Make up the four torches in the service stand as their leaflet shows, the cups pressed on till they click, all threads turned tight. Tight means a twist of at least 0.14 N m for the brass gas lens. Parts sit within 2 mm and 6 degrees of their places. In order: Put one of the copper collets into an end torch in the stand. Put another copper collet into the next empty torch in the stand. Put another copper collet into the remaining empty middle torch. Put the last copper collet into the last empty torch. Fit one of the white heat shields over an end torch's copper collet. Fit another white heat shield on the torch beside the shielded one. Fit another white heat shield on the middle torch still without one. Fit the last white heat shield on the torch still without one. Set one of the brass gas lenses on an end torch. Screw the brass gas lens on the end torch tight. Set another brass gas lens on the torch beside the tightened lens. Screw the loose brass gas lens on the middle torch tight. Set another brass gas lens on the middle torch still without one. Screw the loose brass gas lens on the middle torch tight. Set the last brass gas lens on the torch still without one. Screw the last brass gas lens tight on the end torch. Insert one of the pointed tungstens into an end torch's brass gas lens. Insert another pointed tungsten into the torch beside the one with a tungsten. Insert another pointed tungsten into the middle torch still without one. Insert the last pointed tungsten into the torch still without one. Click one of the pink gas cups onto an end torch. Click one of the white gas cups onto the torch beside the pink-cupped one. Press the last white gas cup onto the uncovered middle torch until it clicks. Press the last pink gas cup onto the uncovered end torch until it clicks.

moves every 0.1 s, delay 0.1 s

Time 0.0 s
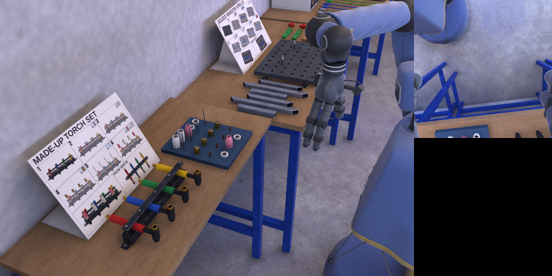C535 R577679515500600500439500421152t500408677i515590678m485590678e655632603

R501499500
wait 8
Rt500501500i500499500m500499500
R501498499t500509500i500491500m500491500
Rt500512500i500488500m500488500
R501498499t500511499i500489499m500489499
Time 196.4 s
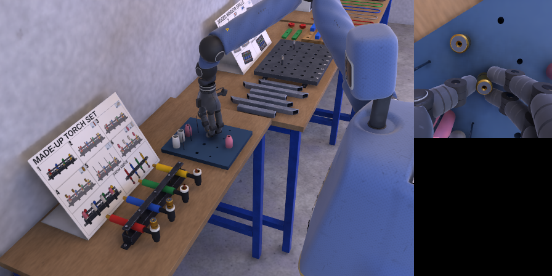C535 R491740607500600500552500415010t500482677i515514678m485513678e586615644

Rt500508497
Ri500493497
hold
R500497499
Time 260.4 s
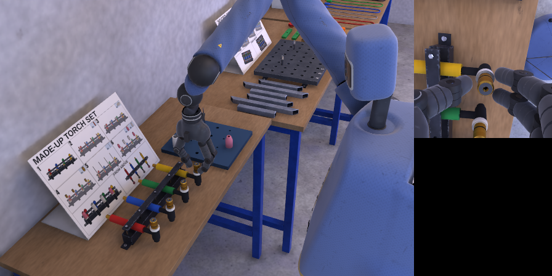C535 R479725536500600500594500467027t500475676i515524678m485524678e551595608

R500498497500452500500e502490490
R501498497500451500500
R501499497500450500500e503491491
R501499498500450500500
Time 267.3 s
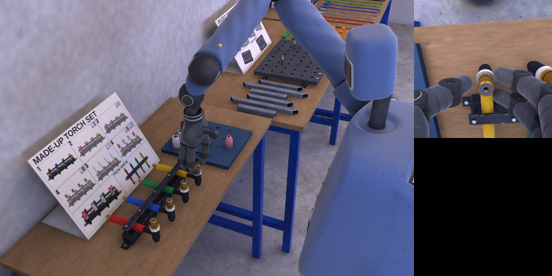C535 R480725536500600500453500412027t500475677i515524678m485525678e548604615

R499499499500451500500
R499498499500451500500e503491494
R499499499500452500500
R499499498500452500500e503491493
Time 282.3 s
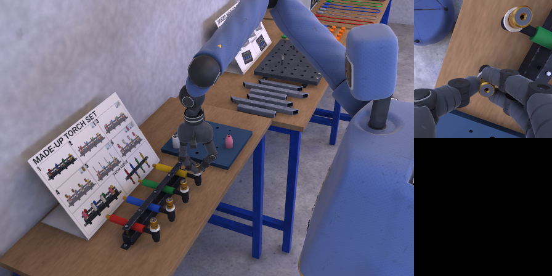C535 R481725535500600500401500512005t500486676i515507676m485518678e545611618

Rt500498500i500503500m500502500
Rt500497500i500504500m500503500
Rt500497500i500506500m500504500
Rt500491500i500516502m500508500
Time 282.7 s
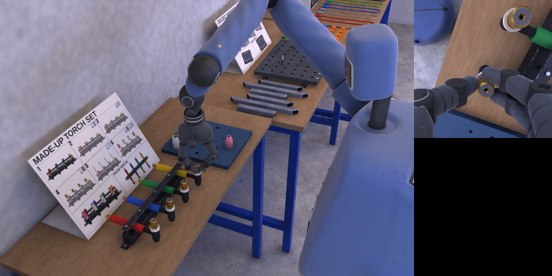C535 R481725535500600499401500512010t500482677i515508676m485521678e545611618

Rt500493500i500520502m500504500
Ri500520502m500501500
Ri500508501
R501499498i500499501
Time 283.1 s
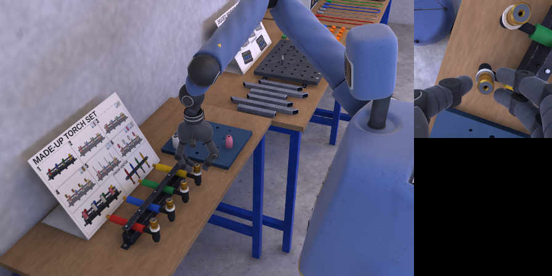C535 R481725536500600499401500512029t500475677i515528678m485525678e546611619

hold
Ri500496500
hold
R500498498
R500491498
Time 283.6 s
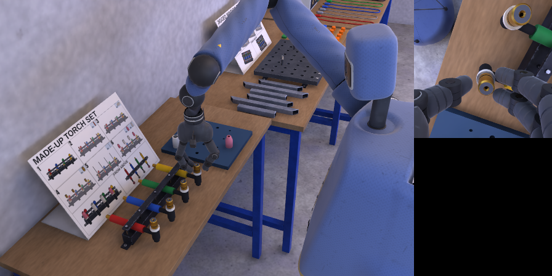C535 R481725535500600500401500512027t500475677i515525678m485524678e546611618

R500482499t500504500i500496500m500495500
R501476499t500505500i500495500e510487497
R500473500t500505500i500495500m500494500e513483495
R498469508501498500500t500502499i500498499m500498499e522472491
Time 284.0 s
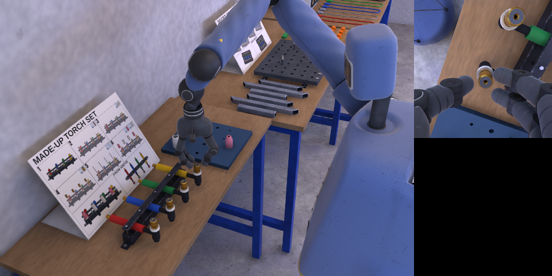C535 R481719535500600500401500512021t500478677i515522678m485521678e548607618

R494469520501495500500t500507498i500494498m500494498e527471493
R490481534500492501500t500502499i500498499m500498499e524486504
R487497545500489500500t500506498i500496499m500495499e518502514
R486506551500489500500t500508497i500494498m500493498e514508516
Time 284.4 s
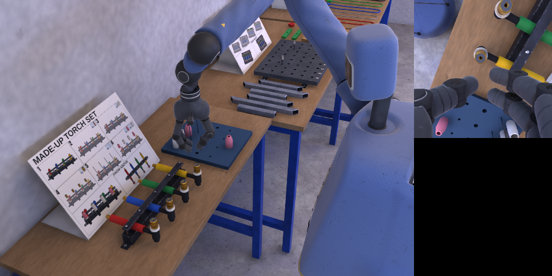C535 R478708543499600500400499505011t500483675i515517677m485516677e558597616

R485507551501488501500t500499501i500501501m500501501e512508515
R486505550501488501500t500495503m500504502e511507513
R486505549502488501500t500493503m500505502e509507512
R486507549502489501500e507508511
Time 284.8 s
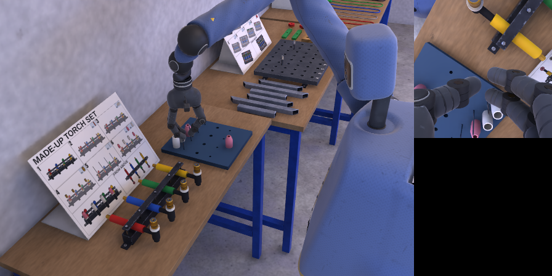C535 R471711566499600499401499488009t500484675i515516677m485515677e564600622

R487511547501489501500e504509510
R491522533501492501500
R495530518502496501500
R498528506
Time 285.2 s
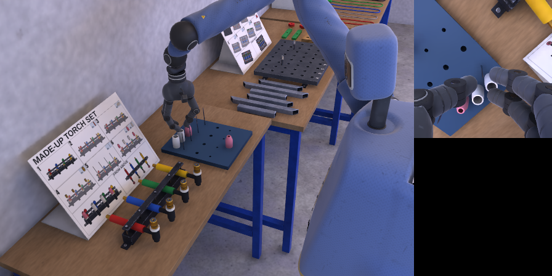C535 R465717585499600499404498473014t500481677i515517678m485517678e565604627

R500519500
R501511497
R501504498
R500500498500500500500
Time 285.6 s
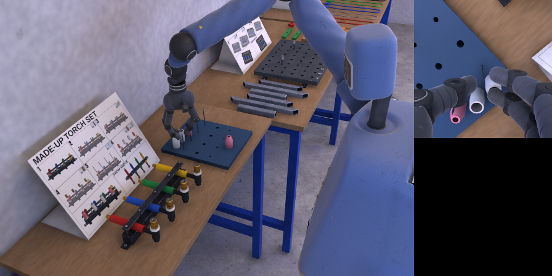C535 R465727587498600501404498472014t500481677i515517678m485517678e563609629

hold
hold
R501499499
hold
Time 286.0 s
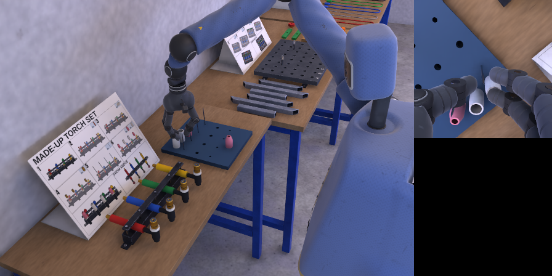C535 R465727587498600500404498472014t500481677i515517678m485517678e563610629

hold
R500499499
Rt500504500i500497500m500496500
Rt500505500i500496500m500495500
R501499499t500505500i500496500m500495500
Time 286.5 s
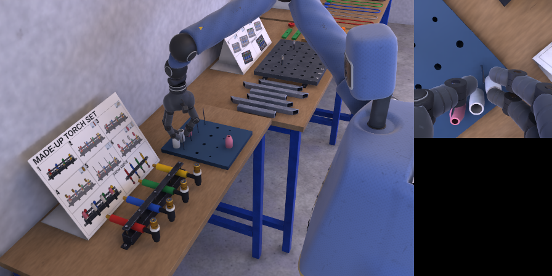C535 R465727587498600500404498472011t500483677i515516678m485516678e563610630

Rt500505500i500496500m500495500
Rt500505500i500496500m500495500
Rt500505500i500496500m500495500
Rt500504500i500496500m500496500
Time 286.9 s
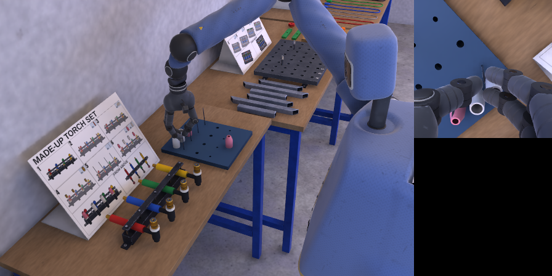C535 R465727587498600500404498472001t500488677i515512678m485510678e563610630

Rt500501500i500500501m500499500
Rt500502499i500499499m500498499
R501498500498500501500
R501497502496500501500t500503499i500497499m500498499
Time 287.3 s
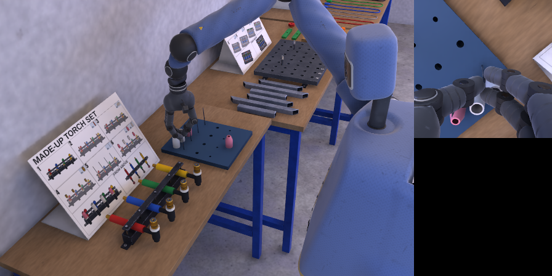C535 R465727587498600500404498472000t500491676i515510678m485507678e563610630

R501495502497500501500i500498500e508502506
R501494500
R500495498
R500497498
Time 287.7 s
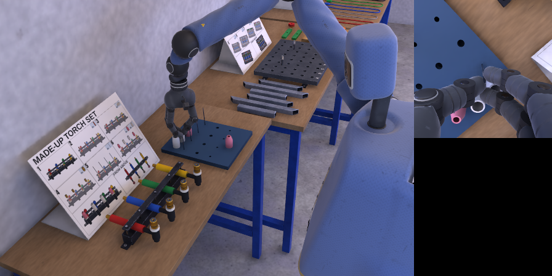C535 R465726588497600497404496472000t500492676i515510678m485507678e566610632

hold
hold
hold
R500493498
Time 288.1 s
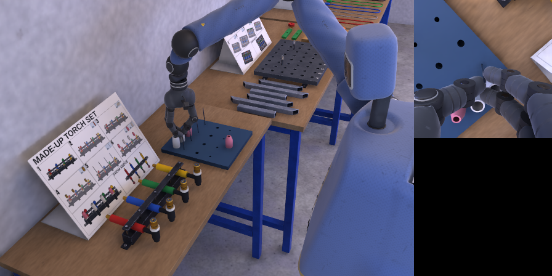C535 R465725588497600497404496472000t500492676i515510678m485507678e566610632

R500486498
R500477496
R499471492500499500500
R497467480500498500500e499484487
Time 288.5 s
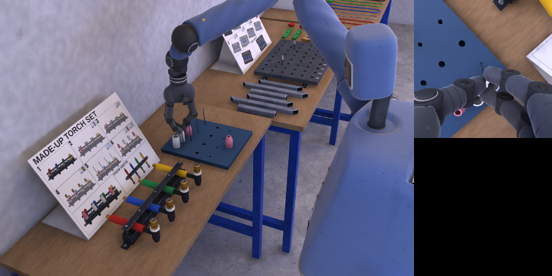C535 R465719587497600497404496472000t500492676i515510678m485507678e567608631

R494468468500497500500e493482482
R493475456500496500500e486486480
R492484450500495500500e481491481
R491489448499495500500e478493480
